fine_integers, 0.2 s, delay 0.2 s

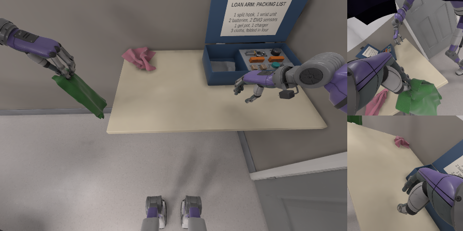R 485 -277 873, 0 0 -100, 82 57 0, 36, tips 15 22 124, 21 72 125, 4 72 125, -12 73 121. L 496 353 976, 0 -17 -99, 0 99 -17, 0, tips 14 -35 125, 23 -46 124, 4 -47 126, -12 -48 122. Base. Head 0 60. Camera 156 0 1287, 50 0 -87, 0 -100 0
48511,-27725,87289,14532,27833,55,3552,1508,2161,12403,2103,7200,12499,425,7227,12495,-1249,7309,12138,49598,35338,97646,-8,-31293,2668,0,1431,-3472,12492,2293,-4583,12414,446,-4742,12576,-1224,-4753,12200,0,0,0,-11,10488

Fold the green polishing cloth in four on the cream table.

48508,-27723,87284,14531,27834,56,3612,1518,2129,12408,2101,7219,12502,428,7220,12499,-1252,7301,12140,49597,35329,97646,-7,-31292,2666,52,1706,-5515,11795,1983,-3646,12069,468,-4269,12308,-1223,-4816,12194,-2,0,0,-13,10487
